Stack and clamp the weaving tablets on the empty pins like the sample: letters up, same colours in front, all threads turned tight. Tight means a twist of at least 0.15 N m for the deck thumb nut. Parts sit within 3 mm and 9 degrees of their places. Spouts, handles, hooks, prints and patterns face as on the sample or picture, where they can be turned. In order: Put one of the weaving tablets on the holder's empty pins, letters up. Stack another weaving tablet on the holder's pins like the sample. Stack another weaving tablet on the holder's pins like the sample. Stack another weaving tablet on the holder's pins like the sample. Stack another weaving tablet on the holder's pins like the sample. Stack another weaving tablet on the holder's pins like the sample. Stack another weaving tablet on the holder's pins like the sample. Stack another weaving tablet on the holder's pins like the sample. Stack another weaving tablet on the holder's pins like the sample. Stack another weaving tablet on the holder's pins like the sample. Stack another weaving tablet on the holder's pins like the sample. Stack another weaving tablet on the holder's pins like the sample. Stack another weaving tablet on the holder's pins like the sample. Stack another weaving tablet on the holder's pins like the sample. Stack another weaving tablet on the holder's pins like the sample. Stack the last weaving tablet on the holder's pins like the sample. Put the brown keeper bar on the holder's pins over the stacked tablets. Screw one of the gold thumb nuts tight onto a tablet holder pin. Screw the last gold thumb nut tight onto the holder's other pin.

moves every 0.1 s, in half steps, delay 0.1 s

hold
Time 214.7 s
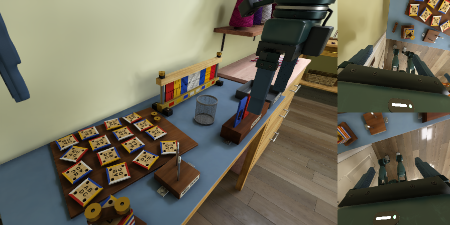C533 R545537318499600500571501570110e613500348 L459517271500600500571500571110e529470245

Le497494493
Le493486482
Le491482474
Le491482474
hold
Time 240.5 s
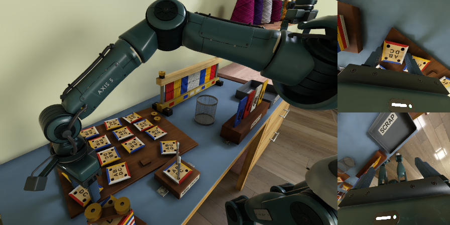C533 R629537443499600500596501529110e703500437 L448606317500600500415500552065e499512356

hold
hold
hold
L500496500
L500476500
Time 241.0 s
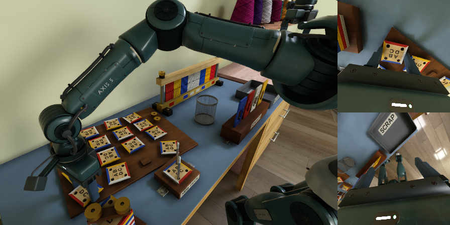C533 R629537443499600500596501529110e703500437 L448606317500600500415500552058e499512356

L504452501500500500490
L514434503
L522422502500502500500
L528414504500504500500e528444524
L534410503500504500500e534440523
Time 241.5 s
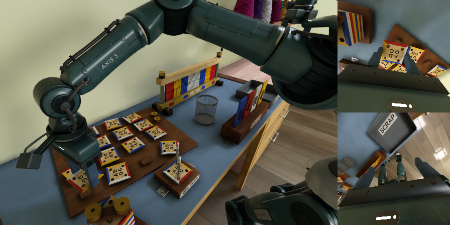C533 R629537443499600500596501529110e703500437 L452589318499600500415499553058e503504360

L546414505500504498500e539444528
L558428505500506498500e543450531
L574456507500508500500e544454533
L588484509500510498500e546460534
L596500511498510498500e545466531
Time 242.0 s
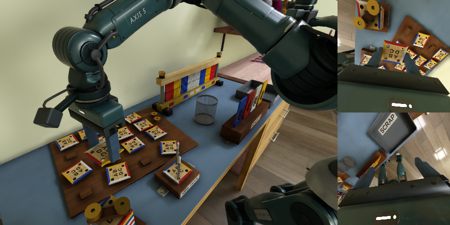C533 R629537443499600500596501529110e703500437 L468571319498600501418498558058e515488369

L600510510498510498500e546468527
L598516509500510498500
L594520511500510498500
L576520509500508500500
L552520504500506500500
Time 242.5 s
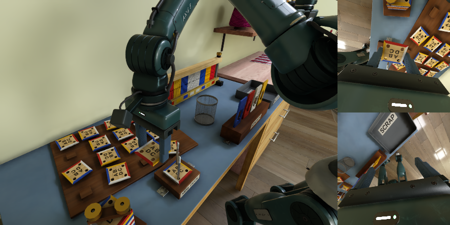C533 R629537443499600500596501529110e703500437 L494574322499600501424499565058e527480375

L530514502
hold
L502502500
hold
L500500500
hold
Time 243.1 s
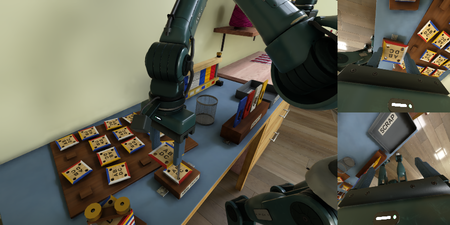C533 R629537443499600500596501529110e703500437 L500577322499600501426499567058e529478376

L502500502
L515502515e517492507
L529502530500502500500e531490518
L533504537e536494525
L531508537500502498500e534496525
L522508525e522498515
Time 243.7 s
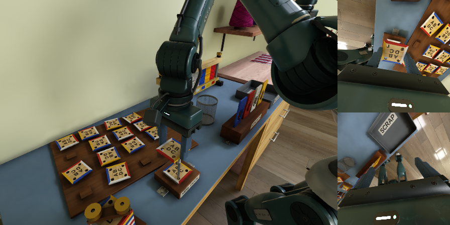C533 R629537443499600500596501529110e703500437 L505578328499600501426499567058e534477380

L510508512e507500507
L503510505e498500500
L502512502e493502496
L500516500e489504496
L500522498e483506493
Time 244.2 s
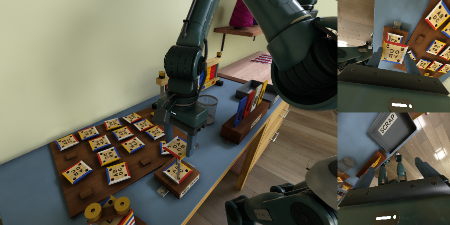C533 R629537443499600500596501529110e703500437 L508580332500600501427499568058e536477381

L500526500e481506492
L500532500e475508491
L500546500e464514485
L500556498e457520479
L500560498e454526476
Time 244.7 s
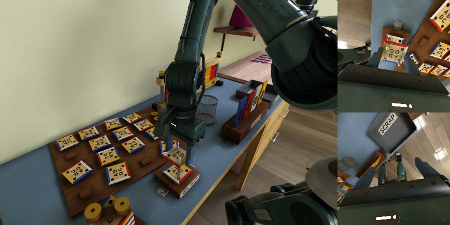C533 R629537443499600500596501529110e703500437 L508589332500600501426499568058e529480378

L500558500e455528479
L500538500e470520486
L500516500e487508493
hold
hold
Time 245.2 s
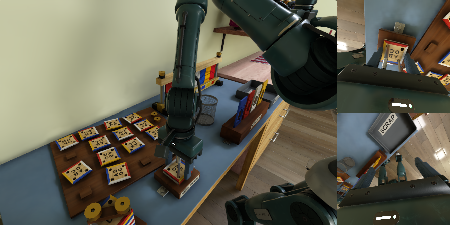C533 R629537443499600500596501529110e703500437 L508601331500600501426499568058e520486374

hold
L500502500498500500510
L500502500498500500507
L500502500500500500500
hold
hold
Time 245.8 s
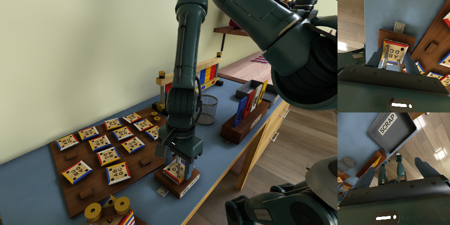C533 R629537443499600500596501529110e703500437 L508601331500600500426500568058e520486374

hold
L500484500
L500456500
L500428500
L500408500
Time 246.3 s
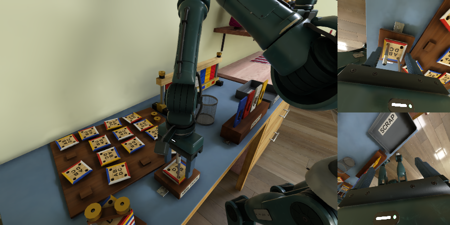C533 R629537443499600500596501529110e703500437 L508597331500600500427499568065e523483375

L493408513500492500500
L483424533500476500500
L468450557500460500500
L456478577500446500500e544532554
L451502590500438500500e531542549
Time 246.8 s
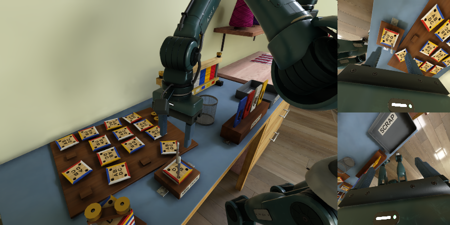C533 R629537443499600500596501529110e703500437 L504576338499600501416499554065e542479388

L453518593502436500500
L454530587502440500500
L455542585502442500500
L455548583502442500500e497556526
L455550583502442502500e496554522
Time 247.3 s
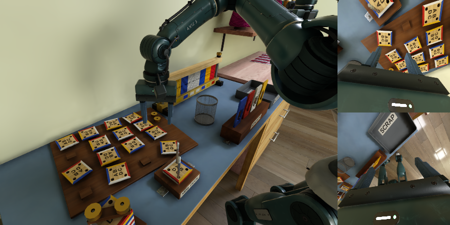C533 R629537443499600500596501529110e703500437 L492581362500600500400500501065e547494400

L455548581502442502500e494554519
L455548581502442502500e489554514
L459546573500446500500e486550509
L467536561500456500500
L476524540502470502500
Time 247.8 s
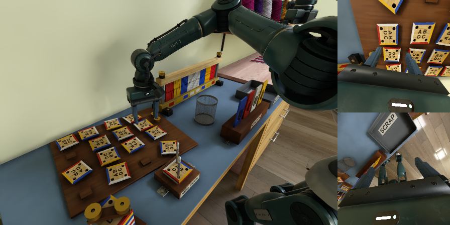C533 R629537443499600500596501529110e703500437 L480594385500600500414500450065e545509405

L488510520502486502500
hold
L500500500
hold
hold
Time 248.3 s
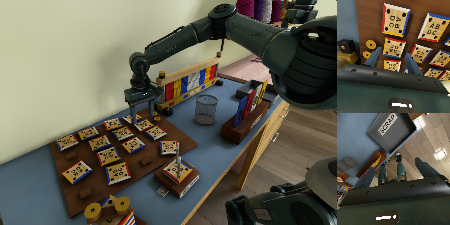C533 R629537443499600500596501529110e703500437 L477598390500600501421500438065e544513405

hold
L500514500
L500530500
L500534500500502500500
L500528500
L500518498
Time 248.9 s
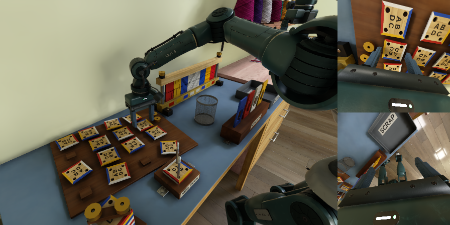C533 R629537443499600500596501529110e703500437 L477603390500600501421500439065e543516405

L500508500
L500504500
L500502500
hold
hold
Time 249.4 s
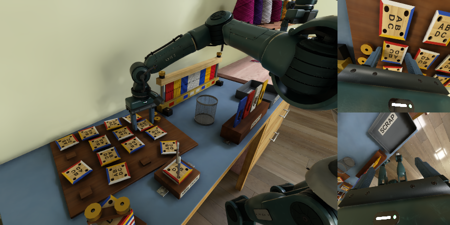C533 R629537443499600500596501529110e703500437 L477606390500600501421500439065e543518405

L500498500500500500488
hold
L500500500
hold
L500488498
L501464494500502500500e503470496
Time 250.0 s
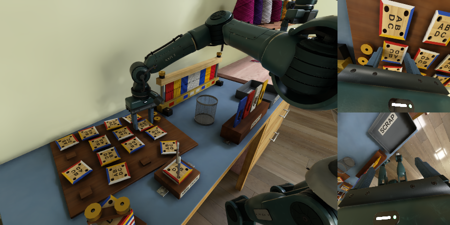C533 R629537443499600500596501529110e703500437 L477605390500600501421500439058e543518405

L509448477500514500490
L519446447500532500500
L525448424500546500500
L529452414498552498500
L532454411498554498500e496446481
